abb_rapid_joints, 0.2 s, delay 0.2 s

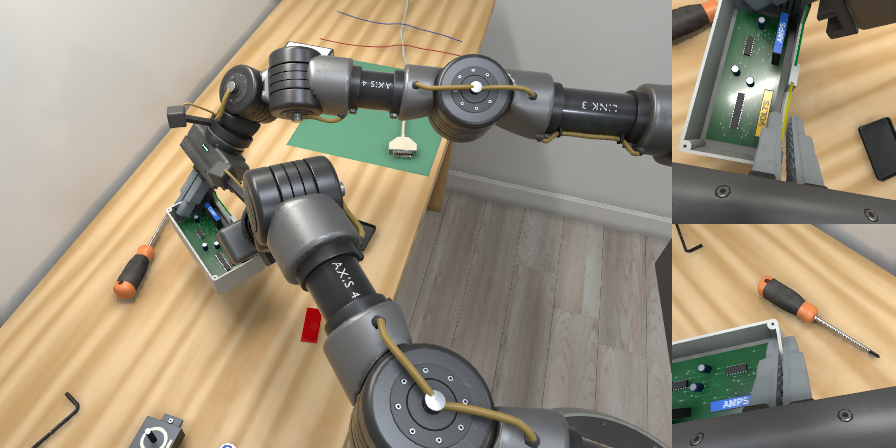R joints 98 -3 -126 15 -31 46 -84, 845 -87 113, 47 49 -73, 75 -66 4, 2. L joints 98 3 -84 59 -65 -4 -75, 716 -40 121, 43 -41 -81, -65 -76 3, 6. Torso joints 568. Camera 458 441 747, 17 -64 -75, -97 -24 -1
T_ROB_R: MoveAbsJ [97.7,-2.6,-126.1,14.9,-31.0,46.1,-84.4], vmax, fine, tool0;
T_ROB_R: g_MoveTo 1.9;
T_ROB_L: MoveAbsJ [98.3,3.5,-84.0,58.9,-64.5,-4.0,-74.8], vmax, fine, tool0;
T_ROB_L: g_MoveTo 6.3;
Set_torso [568.0];

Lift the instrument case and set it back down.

T_ROB_R: MoveAbsJ [97.9,-2.4,-125.4,15.2,-31.8,46.0,-84.8], vmax, fine, tool0;
T_ROB_R: g_MoveTo 0.4;
T_ROB_L: MoveAbsJ [99.5,5.2,-82.8,62.1,-66.3,-4.2,-73.1], vmax, fine, tool0;
T_ROB_L: g_MoveTo 15.7;
